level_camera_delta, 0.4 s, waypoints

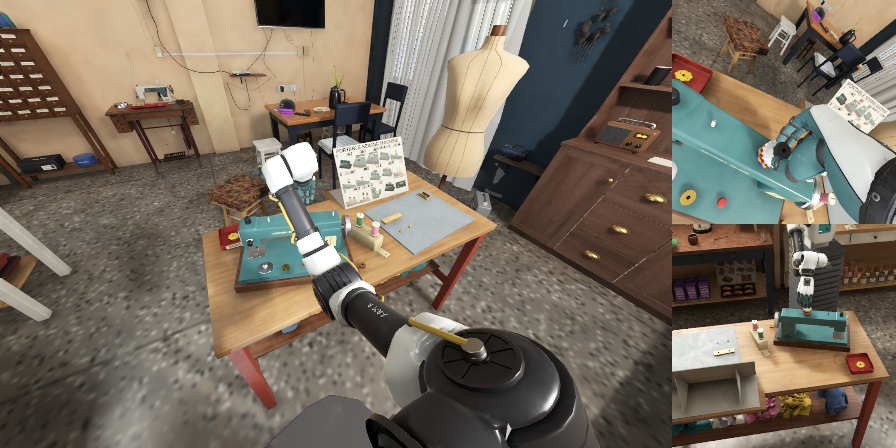R -111 426 605, 1 100 0, -18 1 98, 20, tips 15 29 124, 21 63 125, 4 65 126, -12 58 121, -28 61 109. Base. Head -39 38. Camera 682, 1 64 77, 100 -2 0

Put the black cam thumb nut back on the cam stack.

R498500500501501501486t501513497i500493498m500495499r500501500l500500500 B500501500 E502500
